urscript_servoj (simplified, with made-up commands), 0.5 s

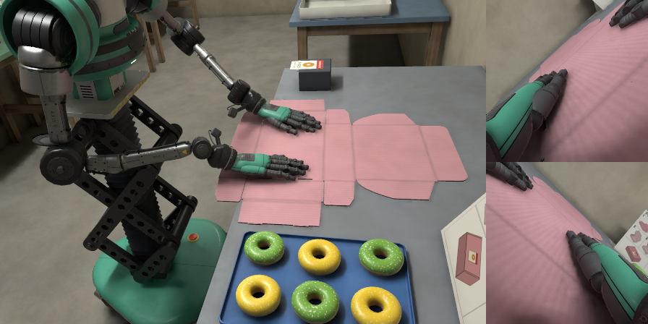R joints -8 13 -20 105 -13 -34 24, 464 -116 750, 35 4 -94, 92 16 35, 32, tips 56 104 74, 27 146 94, 4 157 98, -18 147 95, -40 123 85. L joints 21 41 -57 99 -18 -35 70, 492 112 749, 35 -10 -93, -90 24 -37, 32, tips 55 -104 75, 26 -145 95, 4 -156 98, -18 -147 95, -40 -123 85. Torso joints 295. Base. Camera 625 -989 1442, -21 80 -56, 98 19 -10
right: servoj([-0.1323, 0.2295, -0.3551, 1.8241, -0.2336, -0.5878, 0.4270])
right: rq_move(169)
right: set_thumb([0.056, 0.104, 0.074])
right: set_index([0.027, 0.146, 0.094])
right: set_middle([0.004, 0.157, 0.098])
right: set_ring([-0.018, 0.147, 0.095])
right: set_little([-0.040, 0.123, 0.085])
left: servoj([0.3740, 0.7199, -1.0013, 1.7268, -0.3148, -0.6041, 1.2135])
left: rq_move(169)
left: set_thumb([0.055, -0.104, 0.075])
left: set_index([0.026, -0.145, 0.095])
left: set_middle([0.004, -0.156, 0.098])
left: set_ring([-0.018, -0.147, 0.095])
left: set_little([-0.040, -0.123, 0.085])
set_torso([0.295])
set_base([0.000, 0.000, 0.0000])

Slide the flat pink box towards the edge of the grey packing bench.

right: servoj([-0.1374, 0.2254, -0.3553, 1.7960, -0.2379, -0.5757, 0.4304])
right: rq_move(179)
right: set_index([0.027, 0.143, 0.096])
right: set_middle([0.004, 0.153, 0.103])
right: set_ring([-0.018, 0.145, 0.097])
left: servoj([0.3647, 0.7046, -1.0071, 1.7092, -0.3087, -0.6176, 1.2049])
left: rq_move(210)
left: set_index([0.027, -0.140, 0.099])
left: set_middle([0.004, -0.152, 0.103])
left: set_ring([-0.017, -0.143, 0.099])
left: set_little([-0.040, -0.122, 0.086])
set_torso([0.294])
